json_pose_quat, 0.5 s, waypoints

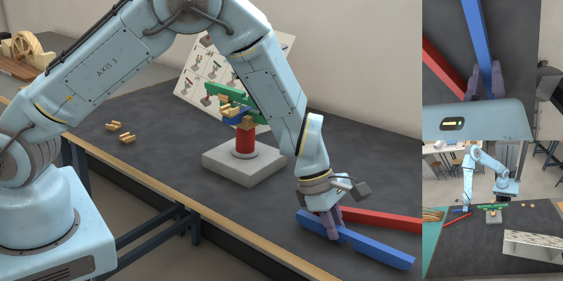R 535 -313 845, 16 -42 -89, -94 -34 -1, 17. Base. Camera 14 -752 1352, 45 77 -45, 86 -50 0
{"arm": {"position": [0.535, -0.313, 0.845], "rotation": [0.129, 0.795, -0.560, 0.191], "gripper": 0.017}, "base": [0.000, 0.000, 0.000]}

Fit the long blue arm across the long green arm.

{"arm": {"position": [0.495, -0.225, 0.977], "rotation": [0.076, 0.921, -0.313, 0.221], "gripper": 0.010}}
